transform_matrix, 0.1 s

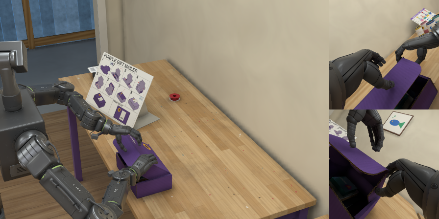R 515 -110 928, 57 44 -70, 64 29 71, 40, tips 12 13 104, 18 66 106, 3 66 105, -10 66 102, -23 67 92. L 487 -27 981, 37 -33 -87, -79 38 -48, 54, tips 12 -6 104, 17 -73 105, 3 -73 105, -10 -73 102, -24 -75 92. Base. Camera -128 -1585 2118, 38 78 -50, 90 -44 0
right matrix: -0.514 0.643 0.568 0.515 0.851 0.295 0.436 -0.110 0.113 0.707 -0.698 0.928; gripper: 0.040; thumb: 0.012 0.013 0.104; index: 0.018 0.066 0.106; middle: 0.003 0.066 0.105; ring: -0.010 0.066 0.102; little: -0.023 0.067 0.092
left matrix: -0.483 -0.794 0.368 0.487 -0.867 0.376 -0.326 -0.027 0.120 -0.477 -0.871 0.981; gripper: 0.054; thumb: 0.012 -0.006 0.104; index: 0.017 -0.073 0.105; middle: 0.003 -0.073 0.105; ring: -0.010 -0.073 0.102; little: -0.024 -0.075 0.092
base: 0.000 0.000 0.000

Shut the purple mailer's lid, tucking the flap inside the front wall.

right matrix: -0.436 0.708 0.556 0.518 0.884 0.220 0.414 -0.129 0.170 0.672 -0.721 0.930; gripper: 0.039; thumb: 0.013 0.013 0.104; index: 0.018 0.064 0.106; ring: -0.010 0.065 0.102
left matrix: -0.485 -0.790 0.375 0.487 -0.866 0.375 -0.330 -0.027 0.120 -0.485 -0.866 0.969
